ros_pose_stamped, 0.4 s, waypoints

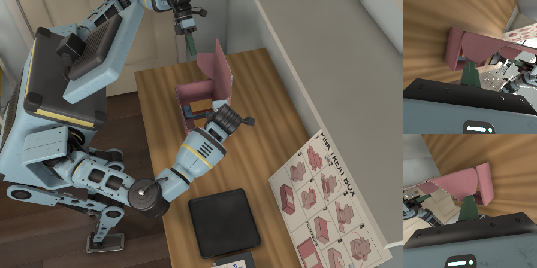R 586 -146 196, -2 66 -75, 0 -75 -66, 0. L 545 184 197, 15 -65 -74, 15 -73 67, 0. Base. Camera 447 -999 1271, 6 59 -80, 99 -13 -3
right_pose: {position: {x: 0.5863, y: -0.1459, z: 0.1957}, orientation: {x: -0.936, y: -0.004, z: 0.007, w: 0.351}}
right_gripper: {position: 0.0000}
left_pose: {position: {x: 0.5447, y: 0.1843, z: 0.1970}, orientation: {x: 0.928, y: 0.099, z: 0.042, w: 0.356}}
left_gripper: {position: 0.0000}
base: {forward: 0.0000, left: 0.0000, turn_left: 0.000}

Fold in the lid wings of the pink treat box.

right_pose: {position: {x: 0.6007, y: -0.1439, z: 0.1976}, orientation: {x: -0.936, y: 0.000, z: 0.005, w: 0.351}}
right_gripper: {position: 0.0001}
left_pose: {position: {x: 0.5599, y: 0.1862, z: 0.1990}, orientation: {x: 0.928, y: 0.099, z: 0.042, w: 0.355}}
base: {forward: 0.0001, left: 0.0000, turn_left: 0.000}
